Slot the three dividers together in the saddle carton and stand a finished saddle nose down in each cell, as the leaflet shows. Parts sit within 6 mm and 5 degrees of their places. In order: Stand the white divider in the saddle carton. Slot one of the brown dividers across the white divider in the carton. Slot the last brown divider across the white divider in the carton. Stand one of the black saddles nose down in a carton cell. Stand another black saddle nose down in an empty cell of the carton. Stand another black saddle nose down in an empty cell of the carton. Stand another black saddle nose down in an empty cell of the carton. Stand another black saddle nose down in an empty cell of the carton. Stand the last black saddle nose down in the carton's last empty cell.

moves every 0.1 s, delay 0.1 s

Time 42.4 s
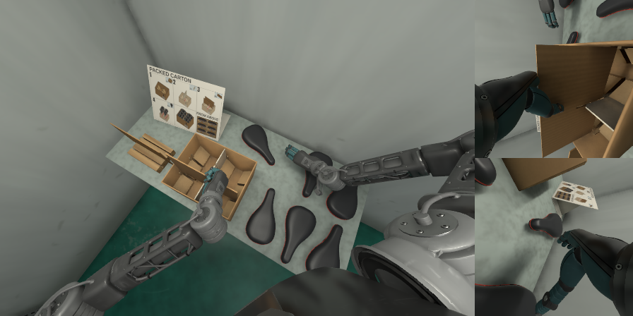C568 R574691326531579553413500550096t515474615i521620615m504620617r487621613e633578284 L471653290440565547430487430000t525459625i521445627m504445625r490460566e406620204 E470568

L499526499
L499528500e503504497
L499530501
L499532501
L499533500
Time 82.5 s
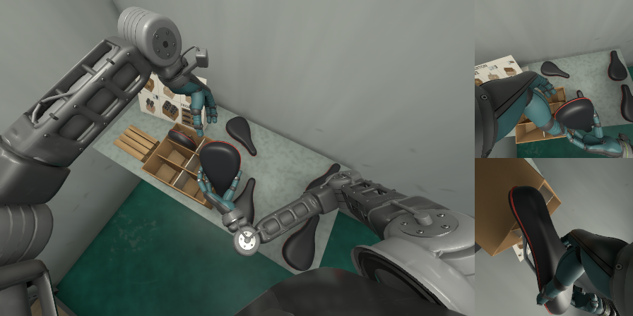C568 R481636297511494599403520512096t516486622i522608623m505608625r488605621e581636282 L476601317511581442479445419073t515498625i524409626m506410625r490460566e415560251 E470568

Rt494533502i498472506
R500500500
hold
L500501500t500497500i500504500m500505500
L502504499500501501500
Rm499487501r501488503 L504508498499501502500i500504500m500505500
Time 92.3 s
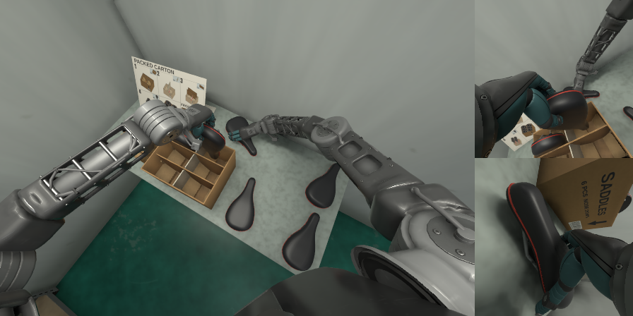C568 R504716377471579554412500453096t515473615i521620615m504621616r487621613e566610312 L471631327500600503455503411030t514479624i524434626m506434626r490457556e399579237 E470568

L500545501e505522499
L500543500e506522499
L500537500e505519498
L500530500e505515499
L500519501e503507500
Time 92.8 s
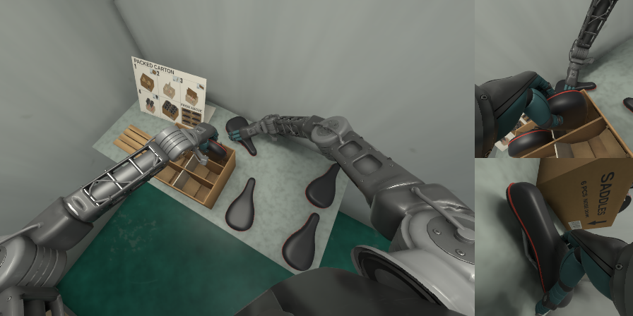C568 R504716377471579554412500453096t515473615i521620615m504621616r487621613e566610312 L471654327500600503455503411030t514479624i524434626m506434626r490457556e402589236 E470568

L500510501
L500504501
hold
hold
hold
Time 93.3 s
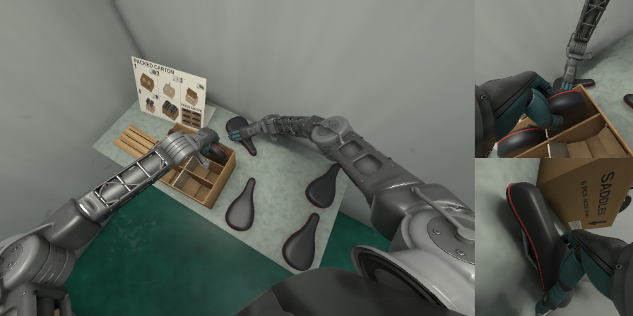C568 R504715377471579554412500453096t515473615i521620615m504621616r487621613e566610312 L472658327500600503455503411030t514479624i524434626m506434626r490457556e403590237 E470568

Rt500508505i500489507m500488507r500488508 L499502499501500499500
Rt500512508m500488508 L498505497
Ri500488508m500491506r500487507 L498508496501500499500
Rt500507503i500489505m500504497r500486503 L499508497502501499500
Ri500500499m500501499r500498500 L500508498t504479495
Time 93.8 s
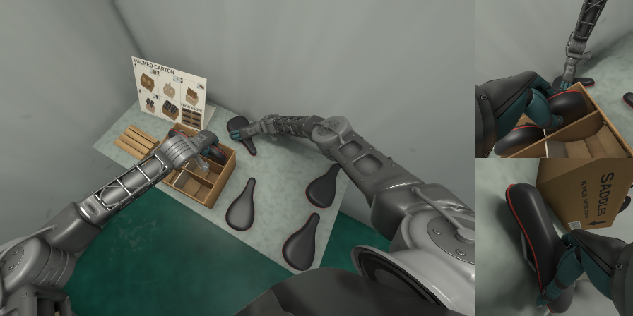C568 R503715377471579554412500453096t515482621i521608623m504614621r487606621e566610312 L471662326502600506454506411030t514479624i524434626m506434626r490457556e402593235 E470568

Rt500520505i500493501m500493501r501500500 L500507499
Rt500538506i500487503m500485504r501498501
Rt501548504i499478505m500484504r501495502
Rm500485503r501492502
Rt502544503r501491502
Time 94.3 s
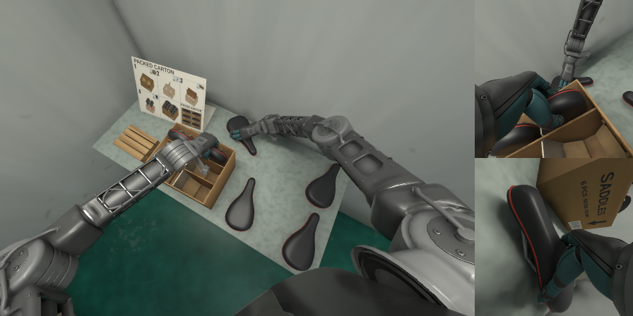C568 R503715377471579555412500453096t515488623i521606623m504611623r487609620e566610312 L471664326502600506454506411030t516479624i524434626m506434626r490457556e402594234 E470568

L500500501t501484497i499510498m500506498
Lt500495499i500503499m500502499
L500501500t500501500i500499500m500499500
Lt500503500i500497500m500497500
Lt500505500i499495500m500495500
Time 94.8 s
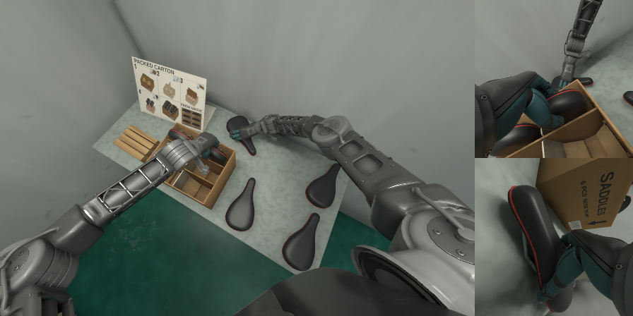C568 R503715377471579555412500453096t515488623i521607623m503612623r486609620e566610312 L471664326502600506454506411034t515482625i524432626m506433626r490457556e402594234 E470568

Lt500515499i499480499m500481499r500502504
L500499499t500519499i500477499m500478499r500501505
L500493500t500513500i500482499r500501506
L500486500t500504500i500493500m500492500r500501506
L500476500i500499500r500501505
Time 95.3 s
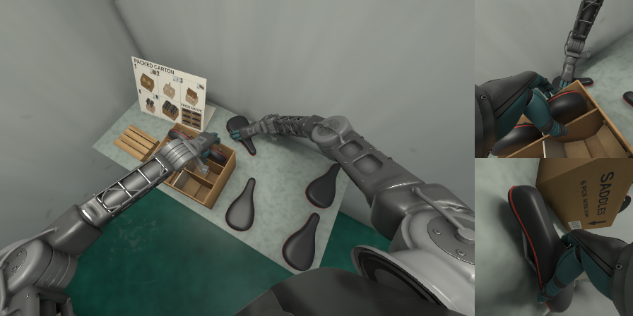C568 R503715377471579555412500453096t515488623i521607623m503612623r486609620e566610312 L471660326502600506454506411075t515499624i523409625m506409625r490459563e402593234 E470568

R501500500 L501468500500499500500t500498500
R501495500t500543502r502491502 L501463502499496499500e495482502
R501488500 L502461503499493498500e496482503
R500476501 L502461506499489497500e499484505
R499465501501499501500 L501462509498485495500r500501501
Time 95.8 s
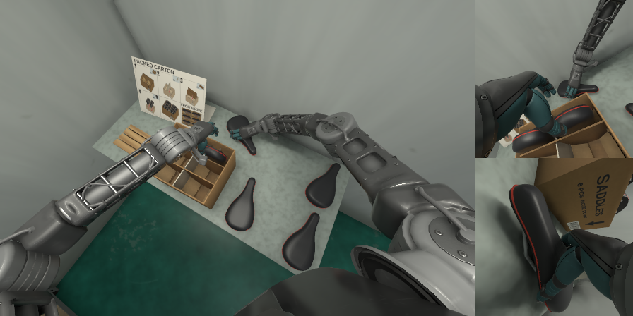C568 R504711377472579554412500453096t517488623i521607623m503611623r487609620e571605315 L471642327504600505463506407073t515498624i523409625m506409625r490459565e399585235 E470568

R498459501502498502500 L502462511497482494500
R495459501505498503500t497543502m501485502r502492502 L502463511497481495500
R491462502509496505500 L502463510498481495500
R488463503512494507500 L501463510498482495500e507483511
R487464503514493509500 L501463510498482495500
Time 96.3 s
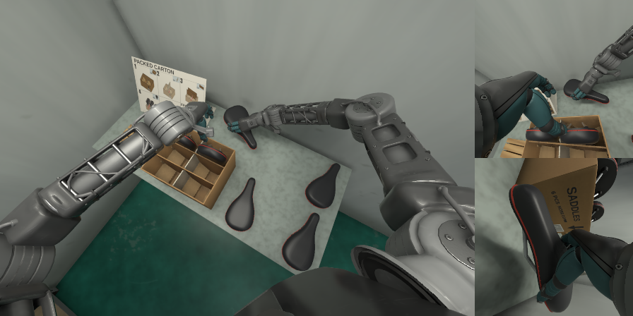C568 R500690378463569562414500448096t516488623i522607623m504611623r487609620e585594317 L472623332512599503497504400073t515497624i523409625m506409625r490460566e402578240 E470568

R486463504516493509500e518499495 L501462511498481494500
R487463502516493509500e516500495 L502463510497481494500
R488462499516493509500t496542502i498478504r502491502e517501494 L502463510497482495500
R489462496516493509500e517503493 L502463510498482495500
R490461495516493510500e516502493 L502463510498482495500
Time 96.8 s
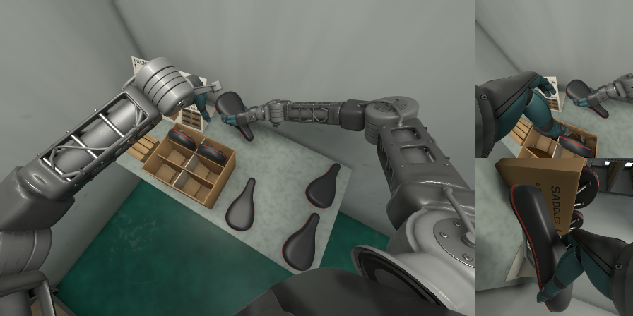C568 R493669379445542572421504438096t516488623i522607623m504611623r488609620e594594314 L473603338521598504531498405073t515497624i523409625m506409625r490460566e408569246 E470568

R490461493516492510500 L501463510498481495500
R491461492516492509500 L502463510498481495500
R492460490516493509500 L502463509497482494500
R493461487516493509500 L502463509497482494500
R494461485516493509500 L501465509498482495500
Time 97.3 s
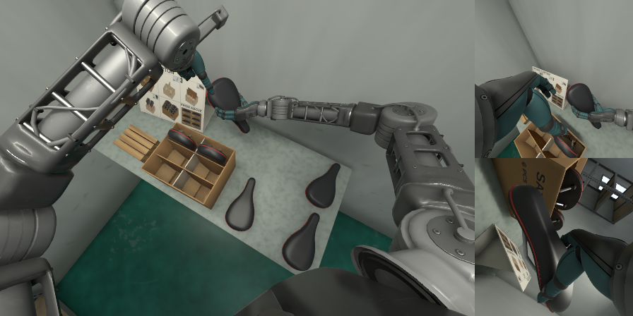C568 R487647374431510571429510430096t515488623i522607623m504611623r488609620e601594311 L474583343529595508560488421073t515497624i523409625m506409625r490460566e418559252 E470568

R495461484516492509500 L502468509498484496500e521478508
R497461483516492510500 L501475507498488497500e517481505
R497462481516493510500 L501483504499492498500
R499464479516493509500 L500493502500496499500
R500464477516493509500 L500497501
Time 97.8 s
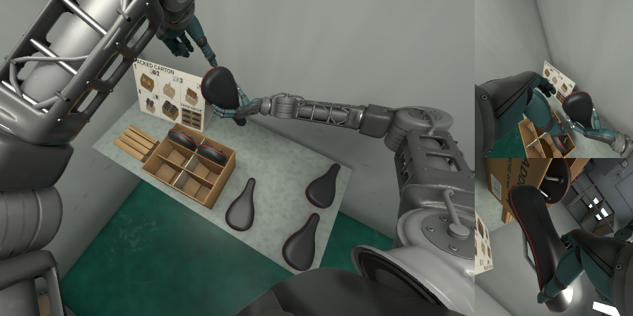C568 R485626363423478560436520426096t515488623i522607623m504611623r488609620e607593307 L475571346532594511574483435073t515497624i523409625m506409625r490460566e426551255 E470568

R502466478515493509500
R501469478514493508500
R501476484511495506500
R500484490507497504500t498542503r502490503
R500492495504498502500
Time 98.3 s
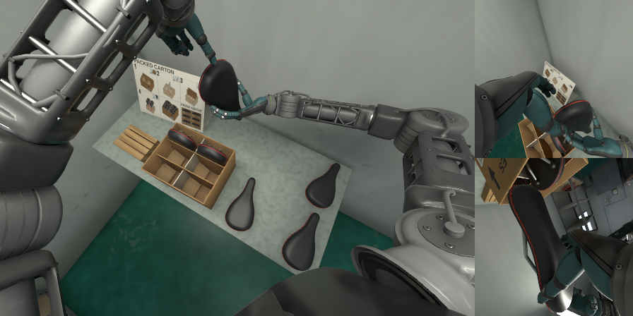C568 R486611353422457545441529425096t515488623i522607623m504611623r488609620e611592305 L475571346532594512574483435073t515497624i523409625m506409625r490460566e426551255 E470568

hold
Rt499542503r502488503
hold
R500499500 L500501500t500494500i500505500m500505500
R504499498 L499503499500502501500
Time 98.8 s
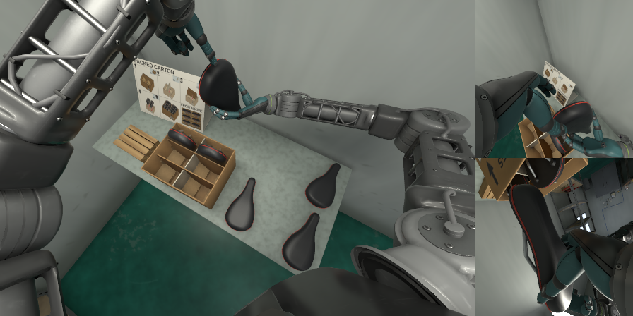C568 R486610353422456543441530425096t516487623i522607623m504611623r488608621e611592305 L475571346532594512574483435071t515497624i523410625m506410625r490460566e426551255 E470568

R510499495 L499507497501505502500t500494500i500505500m500505500
R518500490 L499512494502510503500i500501500m500501500
R524500485 L498517491502515504500t500491500i500504500m500504500r500499498
R529500483 L497520490502517504500t500496500i500502500m500502500r500500499
R531499482 L497522490502518505500t500501500i500501500
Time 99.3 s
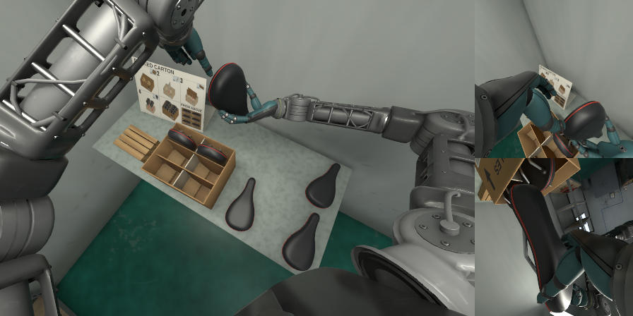C568 R496611347422456544441530425096t516487623i522607623m504611623r488608621e620587300 L474578343528595509560489421055t515486624i523417625m506416625r490460565e418557252 E470568

R532499482 L498525490502518505500r500500501
R532499482 L498528489502518505500
R531500482 L497530489503518505500e480516487
R527500484 L497531489503519505500e480514486
R519499489 L497533489502519505500
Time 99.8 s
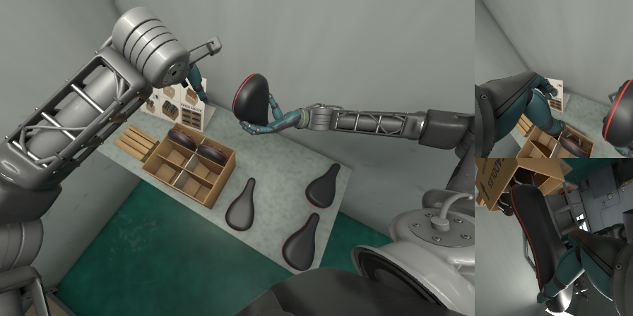C568 R513610337422456544441530425096t516487623i522607623m504611623r488608621e630575292 L472593337521598505531498405059t515490624i523416625m506416625r490460566e407565246 E470568

R512499493 L497535489502518505500
R506499497 L497539489503518505500
R503500499 L497540489503518505500
L497542489502518505500
L498544490502518505500
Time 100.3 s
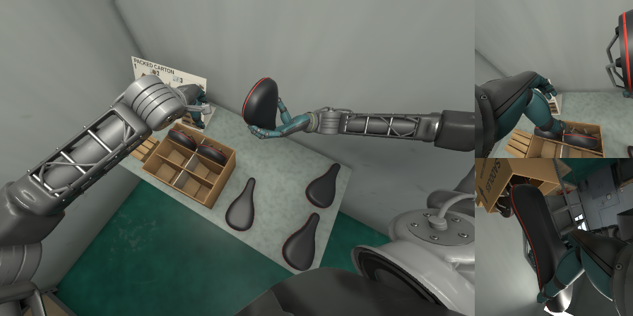C568 R516610335422456544441530425096t516487623i522607623m504611623r488608621e631572290 L471614331513599504497504400059t515490624i523416625m506416625r490460566e400576238 E470568

L498547489502518505500e491518486
L497548489503518505500e492515487
L497547489503518504500
L497545490502516504500
L498534493501512503500
